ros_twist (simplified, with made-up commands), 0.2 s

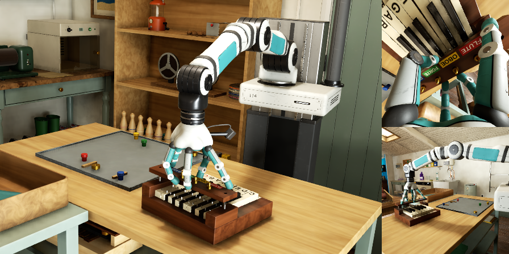R 798 23 918, -1 1 -100, 96 -28 -2, 53, tips 0 -35 147, 99 -34 140, 21 27 146, -20 27 146, -99 -34 140. Base. Camera 1789 517 1358, -86 -43 -26, -46 88 5

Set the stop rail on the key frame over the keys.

twist: {linear: {x: 0.001, y: 0.000, z: -0.025}, angular: {x: 0.00, y: 0.00, z: 0.00}}
gripper: {position: 0.038}
thumb: {thumb_x: 0.000, thumb_y: 0.000, thumb_z: 0.000}
index: {index_x: 0.000, index_y: 0.000, index_z: 0.000}
middle: {middle_x: 0.000, middle_y: 0.000, middle_z: 0.000}
ring: {ring_x: 0.000, ring_y: 0.000, ring_z: 0.000}
little: {little_x: 0.000, little_y: 0.000, little_z: 0.000}
cmd_vel: {linear: {x: 0.000, y: 0.000}, angular: {z: 0.00}}
